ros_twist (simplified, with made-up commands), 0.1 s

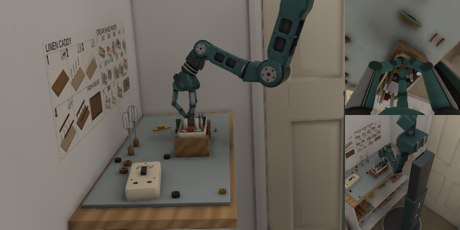R 476 -152 108, 2 2 -100, -100 0 -2, 6, tips 0 -12 151, 8 5 151, -10 6 151. Base. Camera 309 1444 527, 13 -96 -25, -99 -12 -8

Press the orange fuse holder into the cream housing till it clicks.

twist: {linear: {x: -0.001, y: -0.008, z: -0.009}, angular: {x: 0.00, y: 0.00, z: 0.00}}
gripper: {position: 0.000}
thumb: {thumb_x: 0.000, thumb_y: -0.120, thumb_z: 0.080}
index: {index_x: 0.150, index_y: 0.090, index_z: 0.130}
middle: {middle_x: -0.160, middle_y: 0.090, middle_z: 0.130}
cmd_vel: {linear: {x: 0.000, y: 0.000}, angular: {z: 0.00}}
